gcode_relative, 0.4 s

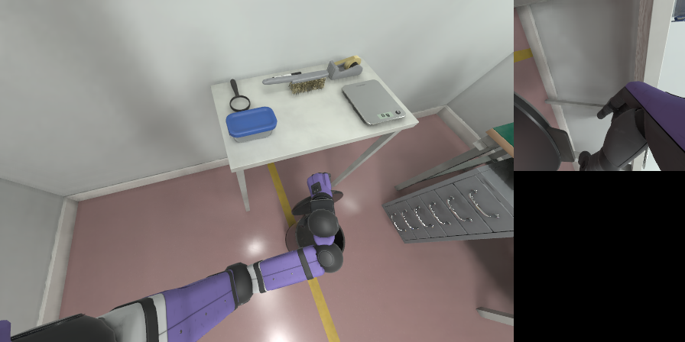R 528 215 651, 71 12 -69, -11 99 6, 33, tips 15 9 122, 15 79 123, 6 36 87, -9 31 78, -18 32 70. Base. Camera 217 59 1268, 12 41 -90, 96 -28 0

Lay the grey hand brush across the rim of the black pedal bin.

G91 G1 X44.5 Y21.1 Z73.5 A-0.1 B-2.2 C-1.4 S32.9
M100 (thumb) 0.4 -2.3 0.1
M100 (index) -0.9 13.3 0.0
M100 (middle) 0.0 0.8 2.6
M100 (ring) 0.0 1.0 1.9
M100 (little) -1.0 0.0 2.0
